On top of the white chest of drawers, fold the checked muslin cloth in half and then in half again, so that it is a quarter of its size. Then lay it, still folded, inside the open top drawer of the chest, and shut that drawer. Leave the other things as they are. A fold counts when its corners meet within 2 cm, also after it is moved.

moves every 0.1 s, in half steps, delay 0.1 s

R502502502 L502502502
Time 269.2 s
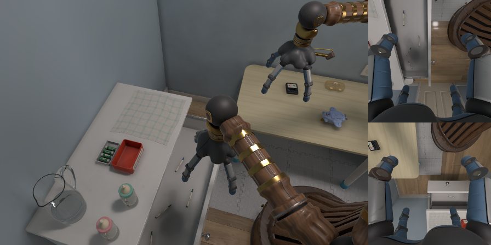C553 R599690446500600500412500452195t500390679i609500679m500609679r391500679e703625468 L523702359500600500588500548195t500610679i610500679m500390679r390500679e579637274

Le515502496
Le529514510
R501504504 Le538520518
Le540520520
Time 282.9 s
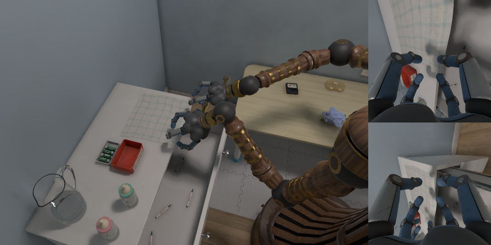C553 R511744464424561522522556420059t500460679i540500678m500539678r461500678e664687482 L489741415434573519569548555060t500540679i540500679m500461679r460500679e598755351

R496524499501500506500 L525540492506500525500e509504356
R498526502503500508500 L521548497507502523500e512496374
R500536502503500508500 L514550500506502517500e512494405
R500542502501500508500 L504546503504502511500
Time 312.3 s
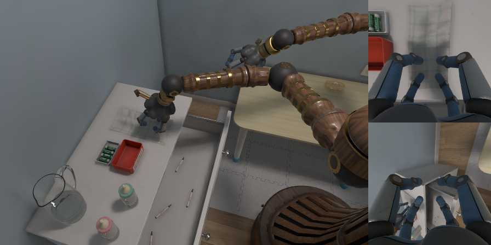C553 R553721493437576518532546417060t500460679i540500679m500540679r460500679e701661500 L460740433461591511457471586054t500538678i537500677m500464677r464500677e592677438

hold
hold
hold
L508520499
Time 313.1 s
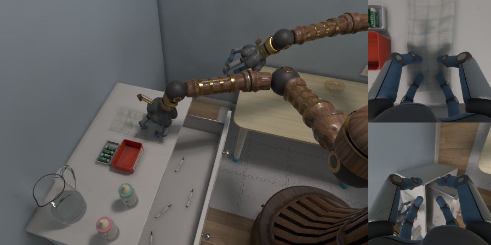C553 R553721493437576518532546417060t500460679i540500679m500540679r460500679e701661500 L461746432460591512458470586059t500539679i539500679m500461679r461500679e594682437

L520504499
L531504496r499500501
L537504493m499498501
L539504494r498499501
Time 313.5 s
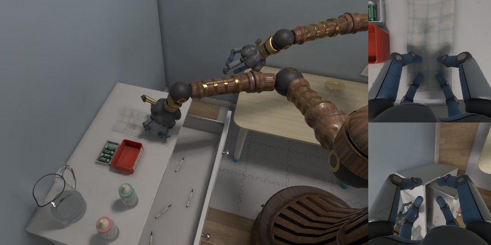C553 R553721493437576518532546417060t500460679i540500679m500540679r460500679e701661500 L466746431459591512458470586058t500540679i539500679m500461679r461501679e598683437

L541504494
L541504494
L539502494m499498501
L525494498500500502500
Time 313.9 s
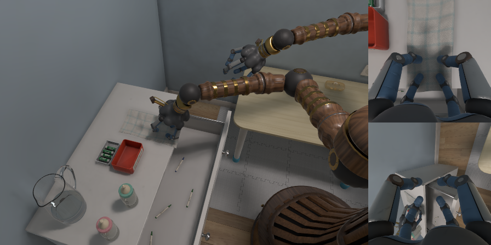C553 R553721493437576518532546417060t500460679i540500679m500540679r460500679e701661500 L474746429459591512458470586059t500540679i539500679m500461679r461500679e607684437

L516486500501500508500m499498500r498499500
L527484496506500517500m500499500r499500500
L544486490508500525500m501500500r500501500
L557490486507498531500m501501500
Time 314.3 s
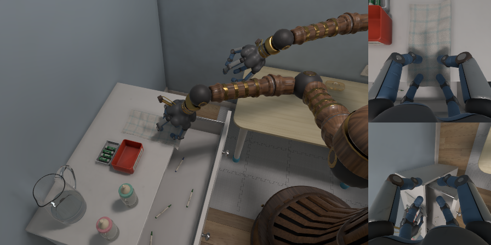C553 R553721493437576518532546417060t500460679i540500679m500540679r460500679e701661500 L481742428451586515461463585061t500540679i539500679m499459679r459499679e617686435

L563496485507498531500
L559506486509500532500r501500500
L552518488509500534500
L540538490507500533500
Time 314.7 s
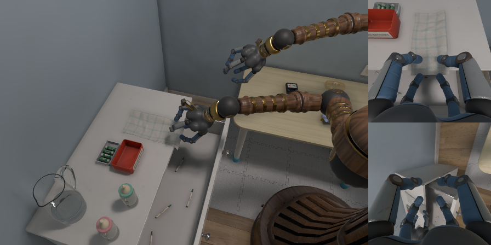C553 R553721493437576518532546417060t500460679i540500679m500540679r460500679e701661500 L493741424431570520472449581060t500540679i539500679m500460679r460500679e642698423

L529552494508500529500
L516554498505500521500
L504546501502500512500
L491532505
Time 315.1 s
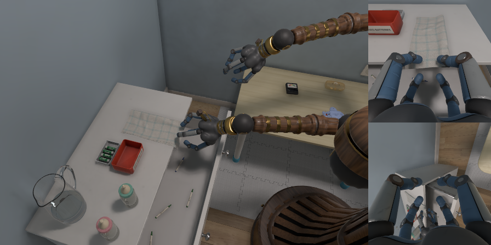C553 R553721493437576518532546418060t500460679i540500679m500540679r460500679e701661500 L498750423419554523483440578060t500540679i539500679m500460679r460500679e659712404

L480518509
L470508512500500500500
L470504512
L480500509
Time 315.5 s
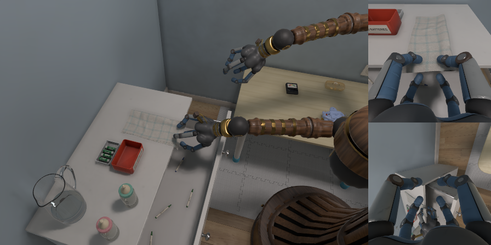C553 R553721493437576518532546417060t500460679i540500679m500540679r460500679e701661500 L493753424419553523483440578060t500540679i539500679m500460679r460500679e656715403

hold
L502502502
hold
Lt500496500i497500500m500504500r504500500
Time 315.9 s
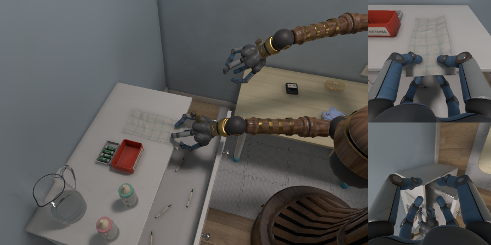C553 R553721493437576518532546417060t500460679i540500679m500540679r460500679e701661500 L491753425419553524483440578060t500540679i539500679m500460679r460500679e653716404

L502502502t500494500i495500500m500506500r506500500
L502500502i495500500
L502498502t500494500i495500500m500506500r506500500
L504498503t500494500i495500500m500506500r506500500
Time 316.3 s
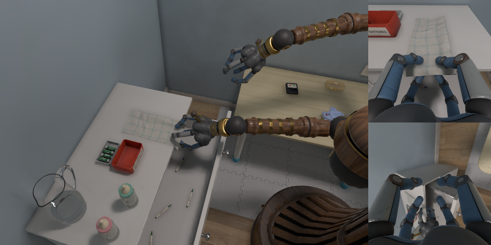C553 R553721493437576518532546417060t500460679i540500679m500540679r460500679e701661500 L491753425419553524483440578049t500534679i535500679m500465679r465500679e653716404

Lt500494500i495500500m500506500r506500500
L504502503t500494500i495500500m500506500r506500500
Lt500494500i495500500m500506500r506500500
L502504500t500494500i495500500m500506500r506500500
